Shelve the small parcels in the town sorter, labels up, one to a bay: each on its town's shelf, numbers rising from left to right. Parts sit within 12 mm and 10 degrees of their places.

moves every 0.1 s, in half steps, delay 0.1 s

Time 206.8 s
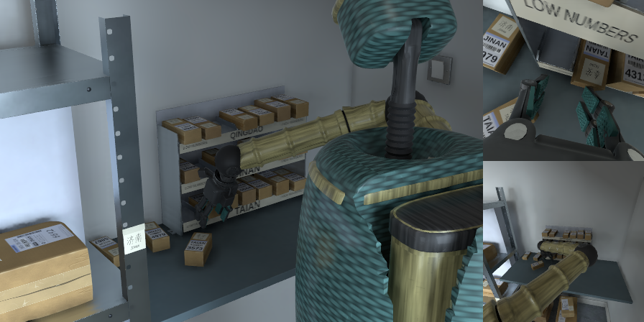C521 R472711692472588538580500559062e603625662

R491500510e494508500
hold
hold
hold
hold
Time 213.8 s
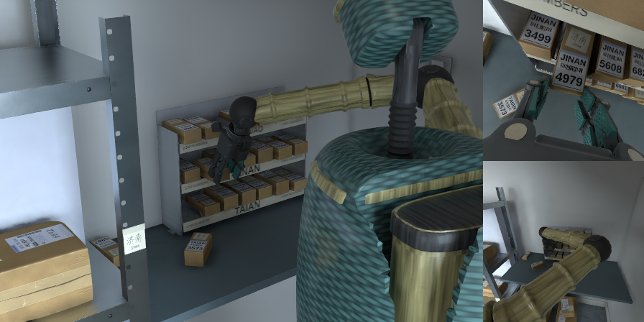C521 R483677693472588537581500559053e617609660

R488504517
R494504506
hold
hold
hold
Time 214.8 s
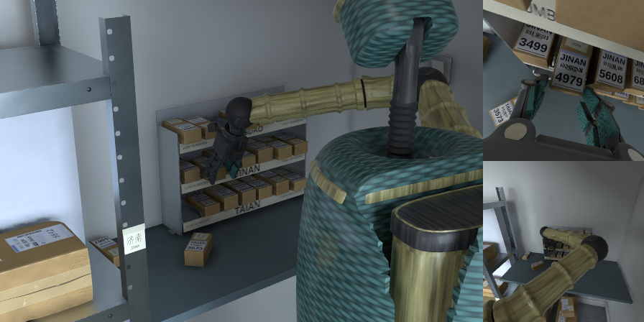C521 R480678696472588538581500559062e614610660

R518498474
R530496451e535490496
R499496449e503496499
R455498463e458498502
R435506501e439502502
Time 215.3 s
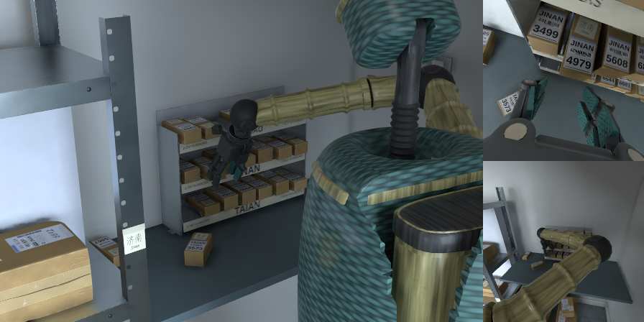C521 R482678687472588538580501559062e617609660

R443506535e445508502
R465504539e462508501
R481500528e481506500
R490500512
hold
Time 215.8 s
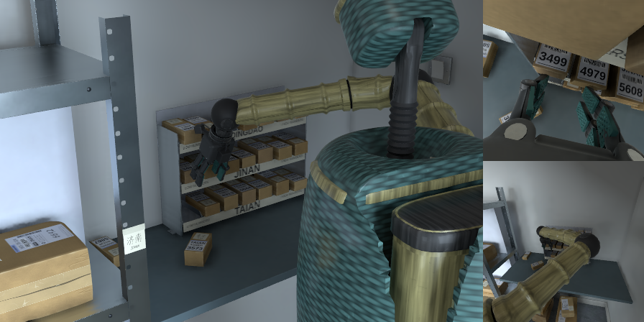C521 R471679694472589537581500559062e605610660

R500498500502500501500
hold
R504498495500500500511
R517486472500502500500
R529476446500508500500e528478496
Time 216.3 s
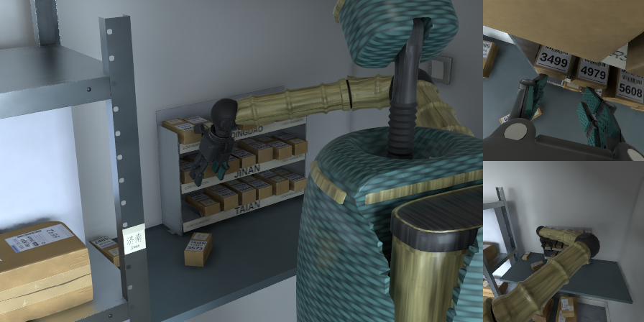C521 R471678693472588538581500559072e605610660

R523488432500518500500e509482497
R505512430500528500500e480490498
R487528433501532498500e453498498
R480536435501534498500
R480538437500534500500
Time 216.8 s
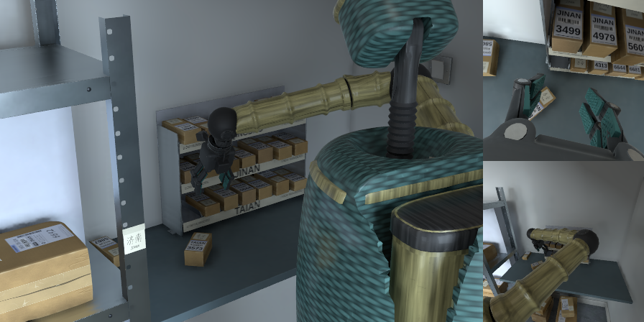C521 R473680675481588543592500540073e604606659

R479538439500534500500
R477540440499534497500e431514493
R475540440499532497500e427522492
R477540440500532500500e430526491
R478538443500532500500
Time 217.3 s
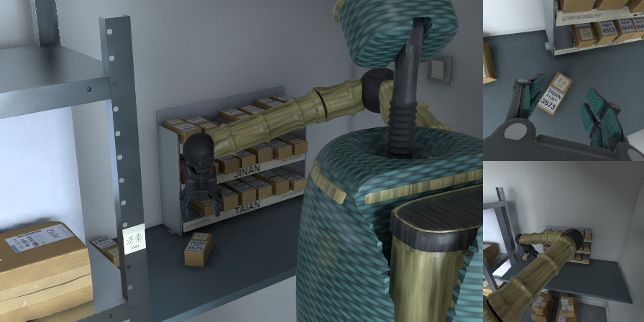C521 R467691658496588547600500509073e585609657

R480534448500528500500
R483528455500524500500
R488522465500518500500
R489518474500514500500e471520493
R494510486e484516497
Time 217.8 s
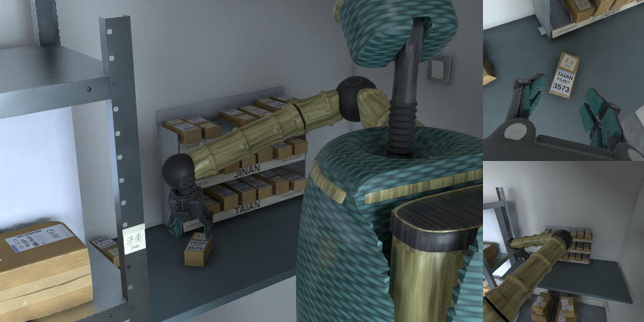C521 R463699646507588547599500485073e570614654

Re494504498
R500498500500500500500
hold
hold
hold
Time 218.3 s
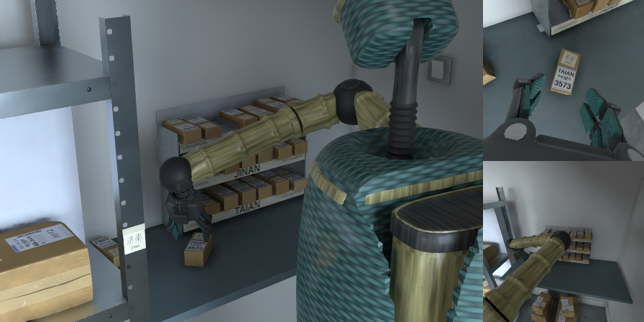C521 R462700645508588546599500483073e567616654

R501544503
R501586503e487546500
R501588503e487552500
R500564500e493542502
R501540498e497528501
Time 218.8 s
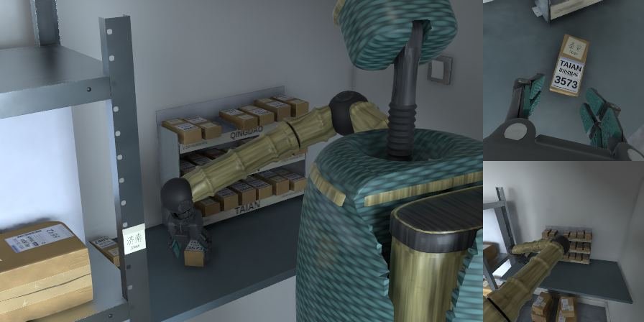C521 R462716646508588546599500483073e566624654

R501526498
R501516498
hold
hold
hold
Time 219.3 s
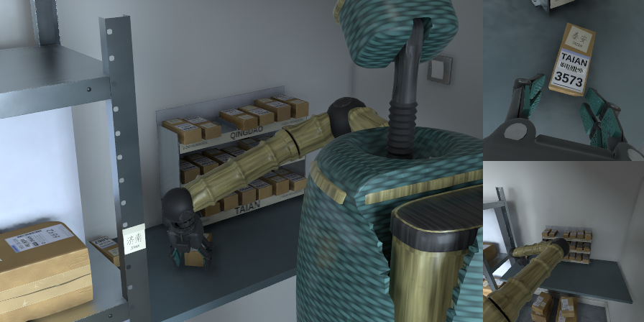C521 R463721646508588546599500483073e565628654

R500500500500500500460
R500500500500500500460
R500498500500500500460
R500498500500500500460
R500500500500500500490
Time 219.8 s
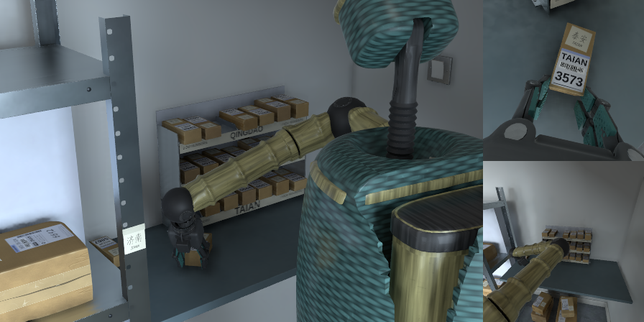C521 R463720646508588546599500483053e565628654

R500500500500500500490
R501492498500500500490
R500458500
R501424503500498500500e512458502
R510418509501490498500e531458508
R522440517501482498500e541458509
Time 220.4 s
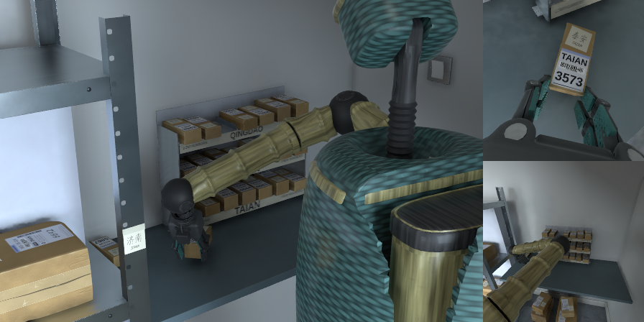C521 R463715646507588546599501484053e567622654

R526464525502474501500e555466513
R530484526500468500500e562480515
R532494526500466500500e566490516
R532498526500464500500e569496515
R532500526500464500500
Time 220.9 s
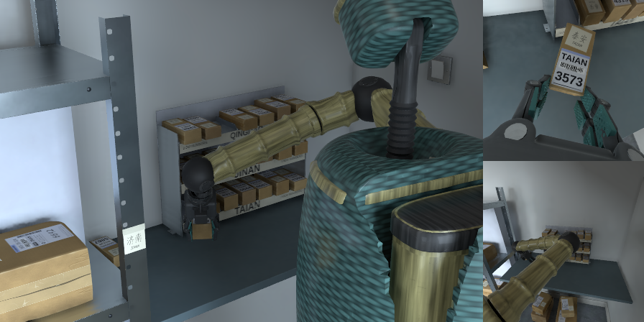C521 R470703652495588547600500510053e582615658

R532502526500464500500
R532502526500464500500
R532502526500466500500e571502507
R530502526500470500500
R525502522500474500500
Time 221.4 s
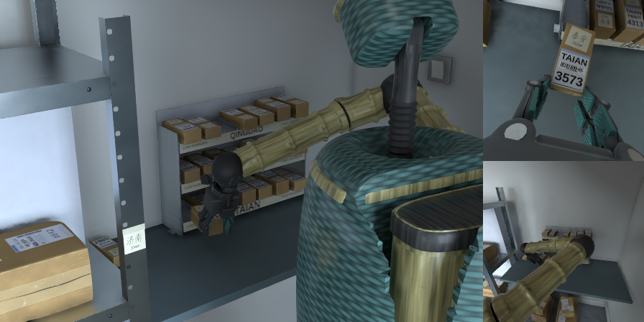C521 R478703659481588543591500541053e601614660

R518498516500478500500
R514498510502484501500
R508500507502492501500
hold
hold
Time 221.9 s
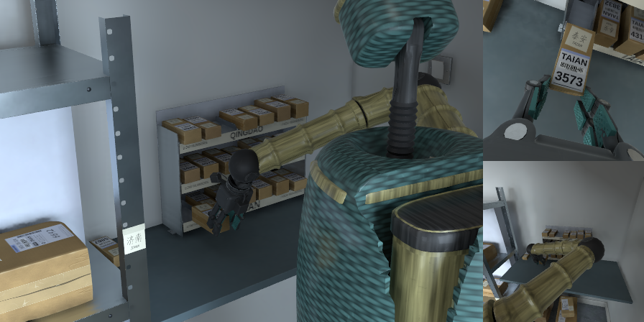C521 R483704664472588538581500559053e611614661

hold
R475508532499500502500e485514502
R450516568e461524503
R439518582e449522501
R440510580e450516499
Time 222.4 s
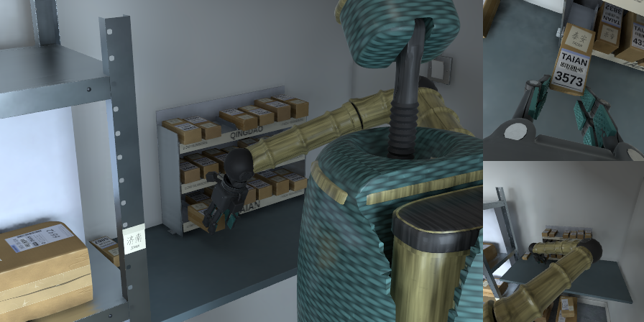C521 R478706671472589537581500559053e607616661

R450506568e454516498
R458504556e461516498
R472508537
R483508520
hold
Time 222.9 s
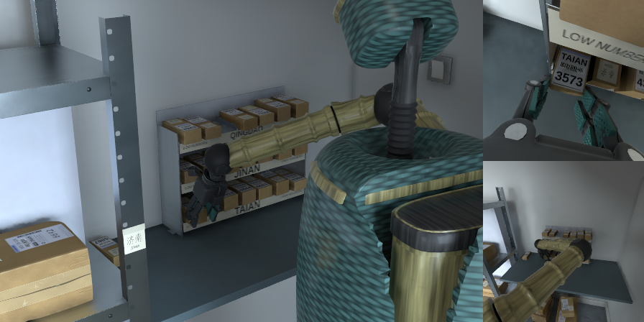C521 R465709688472588538581500559053e595621661

R499500502
hold
hold
R500502500500500500510
R500502500500500500509
hold
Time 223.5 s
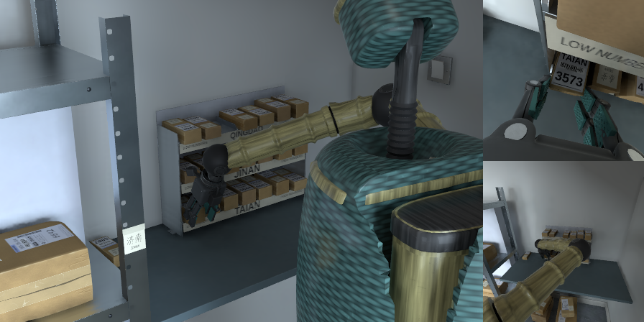C521 R465709689472588538581500559053e594621661

hold
R504498495
R519496472
R528496450e529494503
R497496449
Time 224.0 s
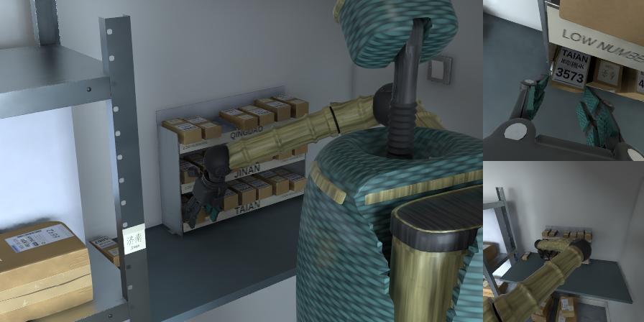C521 R466709687472588538581500559062e596620661

R455500461
R444506493
R456506520e458514495
R475502528e478514497
R485502521
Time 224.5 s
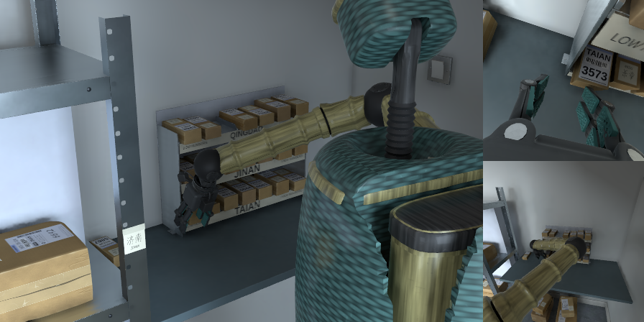C521 R459709681472588538581500559062e589621660

R491498510
hold
hold
hold
hold
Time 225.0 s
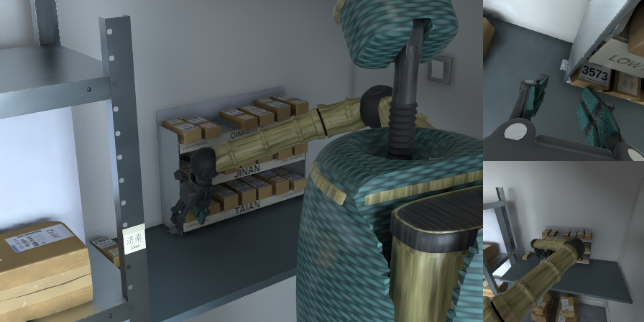C521 R457709684472588538581500559062e587622659

hold
R515484471500498500511
R526470443e527474502
R496468432500498500500e499478497
R452480431501496498500e455488490
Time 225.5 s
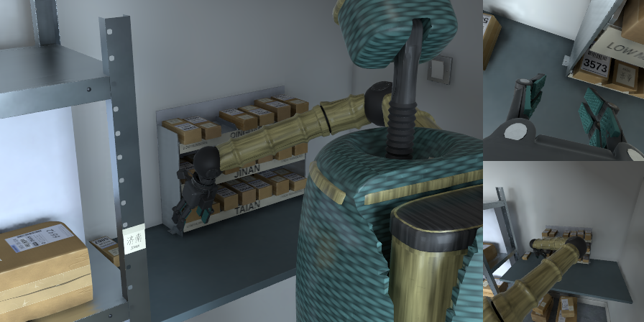C521 R460706678471588538580500560073e590619660

R423490438501496498500e425500485
R416494447498496499500e420502482
R417494451498494499500e417504478
R416494453500494500500e420504475
R414496453502496501500e421504471
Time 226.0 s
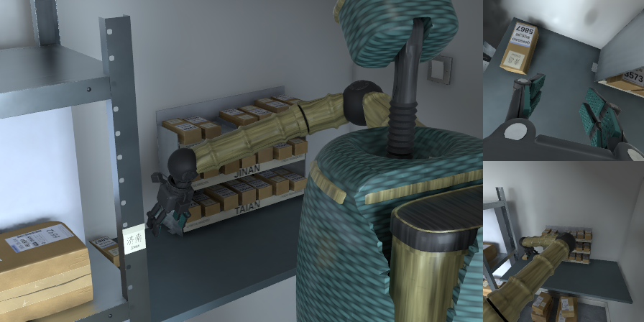C521 R441703662471588536578500563073e572618655

R416496453502496501500e425508471
R427494459500496500500e433512473
R440494465499496502500
R453498471499496502500
R463498478
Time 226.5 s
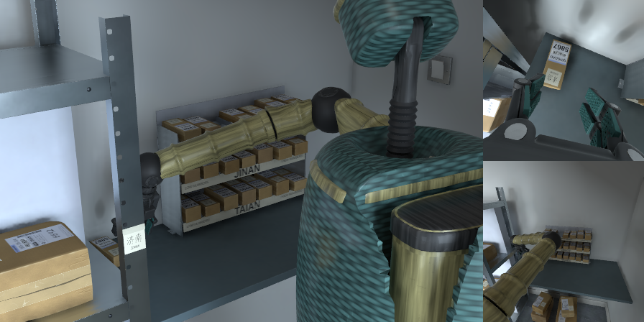C521 R420702650470588535575500566073e552620648

R480498490
hold
hold
R500500500
R498506499
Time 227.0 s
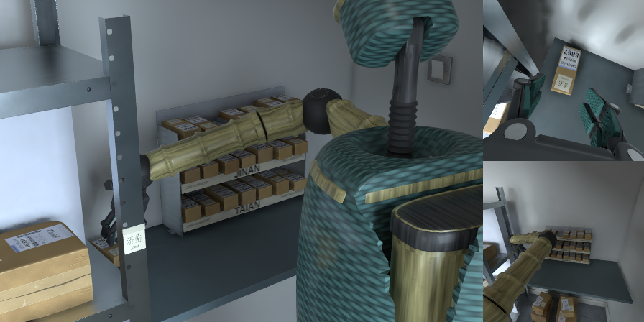C521 R415702648469588535575500567073e548620645

R497544503e494534500
R498582506e492556500
R499586504e489548496
R500564500e494534500
R501540498e494526500
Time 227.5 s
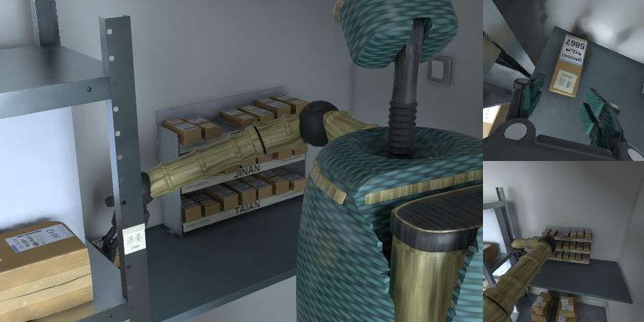C521 R415716649469589535575500567073e546628645

R500524500
R500512500
hold
hold
hold
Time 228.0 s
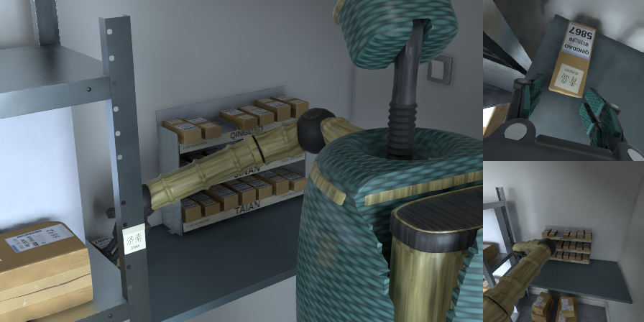C521 R415722649469588535575500567073e545632644

R500500500500500500460
R500500500500500500460
R500500500500500500460
R500500500500500500460
R500492500500500500490
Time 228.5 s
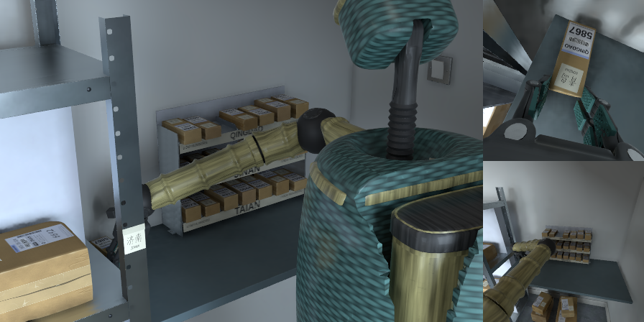C521 R415722649469588535575500567053e545632644

R500458500500500500490
R500418500502500501490e509456505
R500394500e515444505
R506394500500502500500e516438503
R532406499e534444513
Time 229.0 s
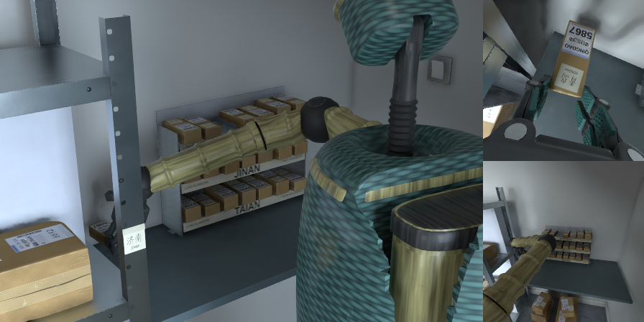C521 R415710649469588535575500567053e547623645

R560416502500502500500e560442523
R584436501500502500500e577450528
R597450498e587458529
R601456500499502497500e592458526
R601460500499504497500e592462522
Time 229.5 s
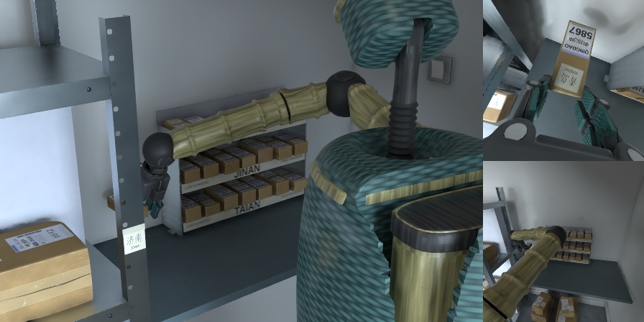C521 R432686648469588536576500565053e564609651

R601458500e595466519
R601458504e596468515
R601456512498504499500e599470512
R597454517e598474507
R595454525501502498500e599476503
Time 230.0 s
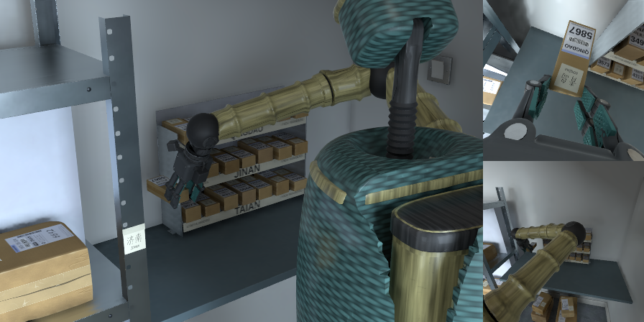C521 R460674649470588536577500563053e591599656

R593454531501502498500e597478498
R591452538e600480495
R587452544500504500500e599482491
R585452549e591490488
R581452556501502498500e590492486
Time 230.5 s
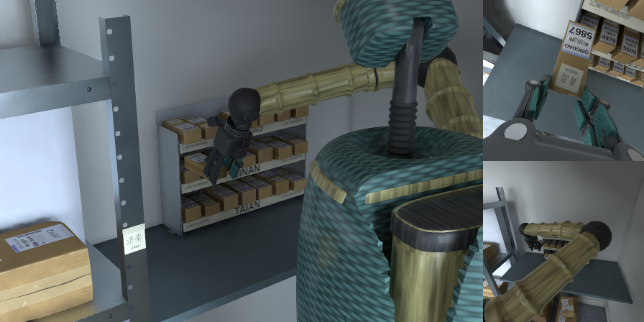C521 R482662657470588537578500562053e619593656

R578450560499502497500e584492484
R573450562e576496484
R564456557500504500500e565498485
R554462550e553498485
R542468540e540498487
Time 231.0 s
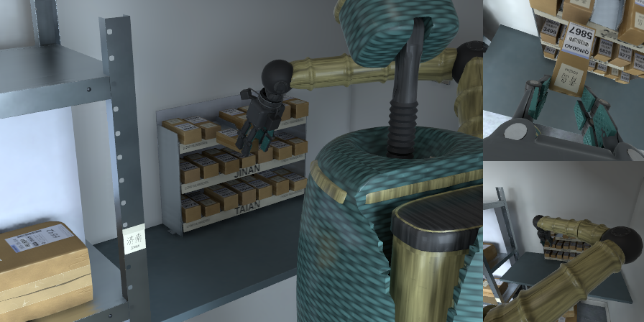C521 R504649673471588537579500561053e642592652

R531476528e530500490
R516488515
R505496506
hold
hold
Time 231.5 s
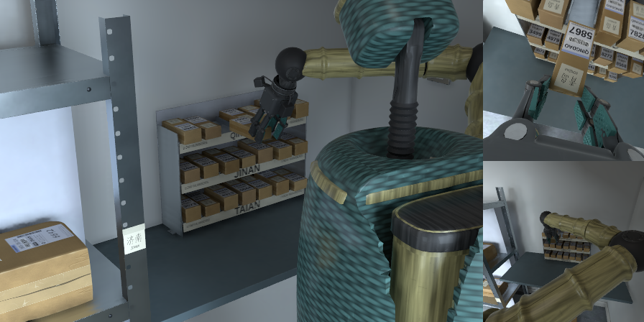C521 R513643681472588537580500560053e649592650

hold
hold
R475508532
R451516564e446510519
R438518579e435514522
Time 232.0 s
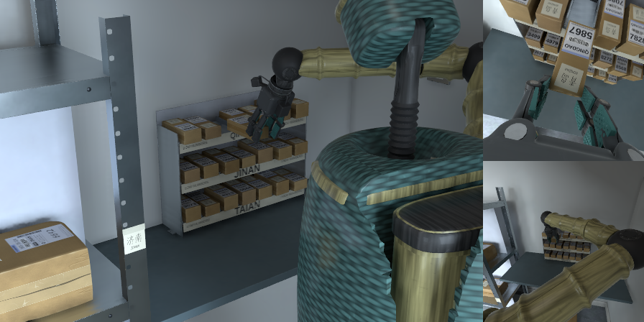C521 R510644686472588537580500560053e646592650

R440512578e433512519
R450508566e441510515
R458506556e450508512
R469508539e466508508
R483506520
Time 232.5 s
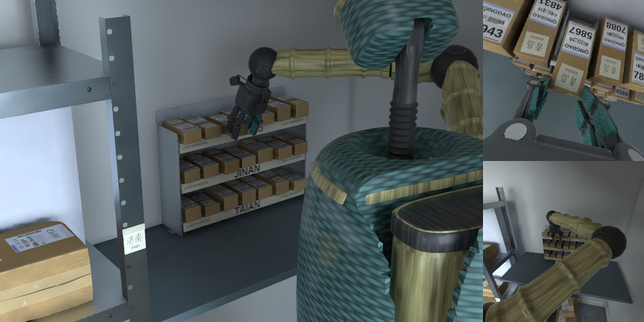C521 R496647705472589537580500560053e629595655

R494502506
hold
hold
R500500500500500500510
R500500500500500500509
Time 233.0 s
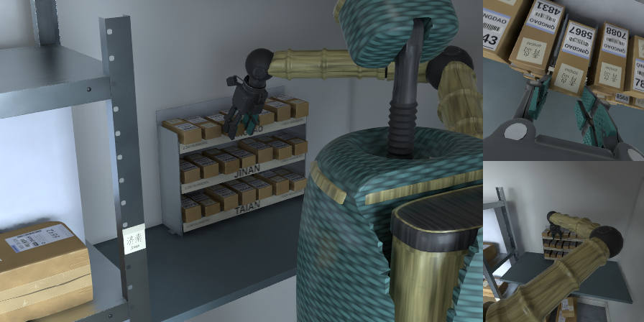C521 R494648706472588538580500560053e627596656

hold
hold
R502498494
R519498472
R530496451e538494493
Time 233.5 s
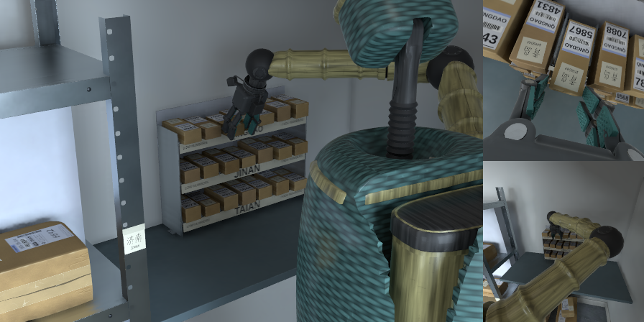C521 R495648705472588538580500559062e627596656

R497494449e505494497
R455498461e463492503
R442506492e446496506
R456504520e456502505
R477500526e469506505
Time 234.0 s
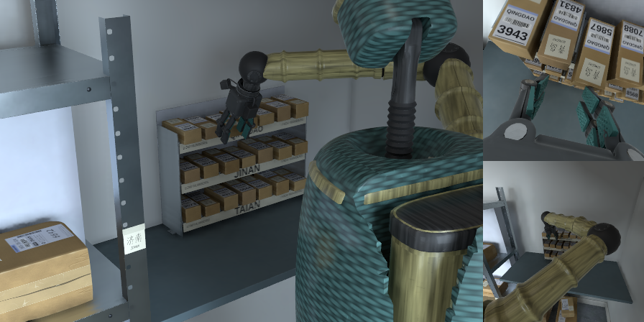C521 R489648698472588538580500559062e625594655

R488498519
R491500508
hold
hold
hold
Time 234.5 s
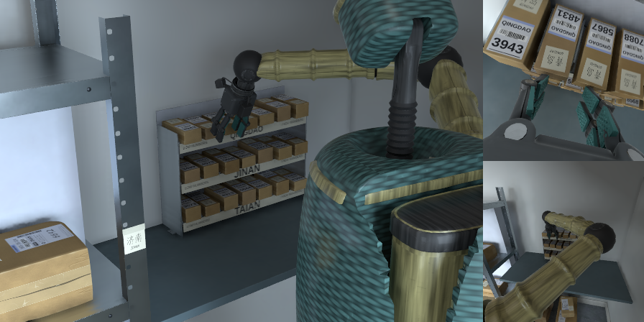C521 R486648701472588538580500560062e620595656

hold
hold
R522484469502500501540
R548472439502500501540e560482487
R573468439505498504540e584490484
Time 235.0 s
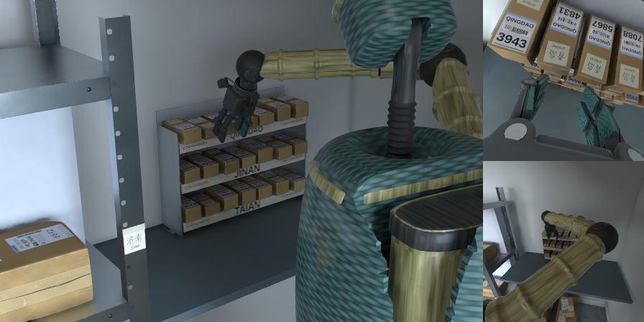C521 R490646697472588538580500559068e623594655

R587478456505496504534e602500481
R598492480505494504500e610510477
R605502499505494504500e615522473
R606504508505494506500e616530469
R605502512505496506500e614532464
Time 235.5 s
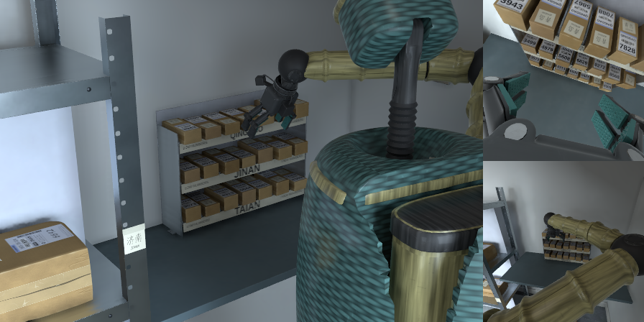C521 R515643690466584542578500563112e650595650

R605504513505496504500e609536460
R605506513505494504500
R605506513505496506500
R605506512506496506500
R603506511507496504500e594546441
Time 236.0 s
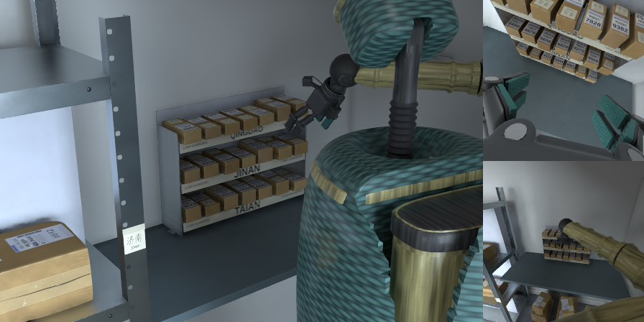C521 R545644693459579545575501566112e681604638

R601506512505496504500e588550439
R591506511505496504500
R579504510505496504500
R560502508503496503500
R544502505501498503500
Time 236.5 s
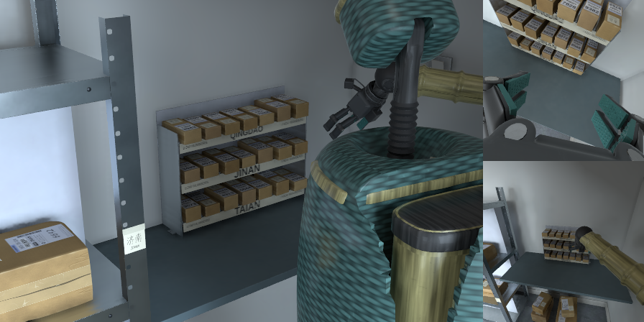C521 R570646697454575548572500570112e704616621

R524500503
hold
hold
hold
hold
